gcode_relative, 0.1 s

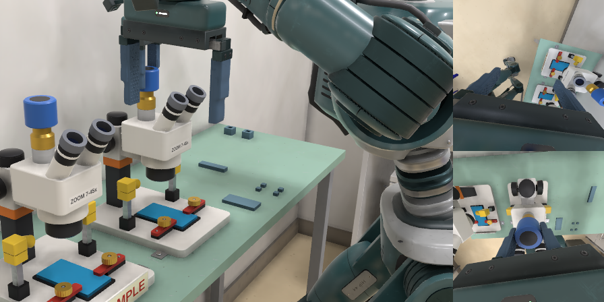R 474 -29 279, 0 0 -100, -18 -98 0, 47. L 329 366 351, 1 -1 -100, 94 -35 1, 110. Base. Camera 175 1018 541, 12 -93 -35, -99 -15 4

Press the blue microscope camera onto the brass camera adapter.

T1 G91 G1 X-0.1 Y0.3 Z-4.5 A0.0 B0.0 C0.0 S36.7
